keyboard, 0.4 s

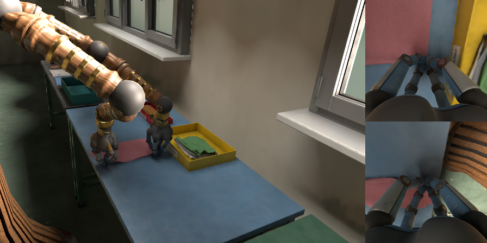R -330 780 1255, -10 98 18, -95 -15 26, 5, tips 0 -15 179, 8 -3 180, 0 9 180, -11 1 180. L -86 783 1391, -10 98 19, 29 -15 95, 2, tips 0 10 181, 14 2 178, 1 -12 181, -10 -1 183. Base. Camera 808, 2 40 92, 100 -6 0

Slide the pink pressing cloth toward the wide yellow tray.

R> r4 k1 l1 z17 thumb 0 -20 4 index 29 0 7 middle 0 29 8 ring -28 0 6 L> x2
